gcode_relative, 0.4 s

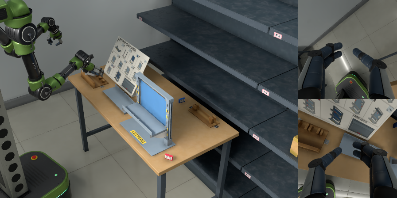R 596 -180 164, 65 -21 -73, 9 -93 35, 25, tips 0 -22 146, 12 21 147, -12 20 147. L 658 404 183, 10 53 -84, 61 -70 -37, 25, tips 0 22 146, 12 -20 146, -12 -20 146. Base. Camera -772 -1836 1421, 62 54 -57, 66 -75 0

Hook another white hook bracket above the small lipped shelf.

T1 G91 G1 X0.2 Y-0.2 Z-30.4 A0.0 B0.0 C0.0 S25.5
T2 G91 G1 X-0.4 Y0.3 Z-31.3 A0.0 B0.0 C0.0 S24.7
